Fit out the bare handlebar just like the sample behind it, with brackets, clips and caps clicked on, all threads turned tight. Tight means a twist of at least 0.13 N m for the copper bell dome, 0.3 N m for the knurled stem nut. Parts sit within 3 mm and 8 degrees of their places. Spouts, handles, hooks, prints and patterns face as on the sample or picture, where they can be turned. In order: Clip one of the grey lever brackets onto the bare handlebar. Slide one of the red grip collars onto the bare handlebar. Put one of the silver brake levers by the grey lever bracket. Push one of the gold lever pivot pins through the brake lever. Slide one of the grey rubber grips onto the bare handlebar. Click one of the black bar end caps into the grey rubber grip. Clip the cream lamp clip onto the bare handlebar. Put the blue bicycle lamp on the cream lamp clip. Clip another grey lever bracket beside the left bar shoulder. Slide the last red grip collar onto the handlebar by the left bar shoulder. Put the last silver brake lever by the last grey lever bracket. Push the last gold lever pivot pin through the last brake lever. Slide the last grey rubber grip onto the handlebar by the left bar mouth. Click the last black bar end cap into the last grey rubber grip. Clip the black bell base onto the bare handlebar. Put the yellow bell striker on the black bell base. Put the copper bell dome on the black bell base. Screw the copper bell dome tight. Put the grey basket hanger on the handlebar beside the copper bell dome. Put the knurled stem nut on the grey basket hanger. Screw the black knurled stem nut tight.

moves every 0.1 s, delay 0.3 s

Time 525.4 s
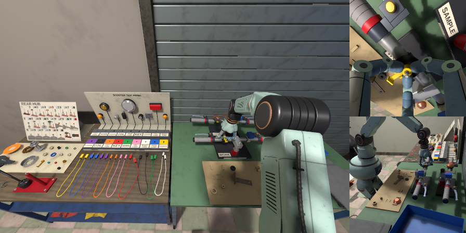C539 R581652382499600502592500539014t500484632i513507632m488507632e564546308

Rt500496501i504503501
R500496500m496502502
R500489500t500500501m497502501
R500483500t500505499i496498499m503498499
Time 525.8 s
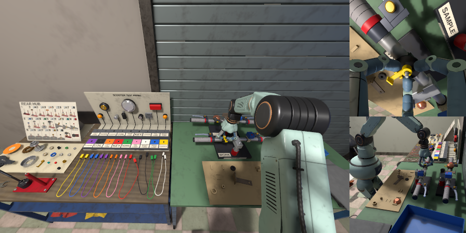C539 R581652382499600502592500539026t500478632i518510632m482510631e564546308

R500481500t500509496i491495495m509495495
R500486500t500502499i497499499m503499499
Rt500504498i494497497m506497497
Rt500497503i504502503m497502503
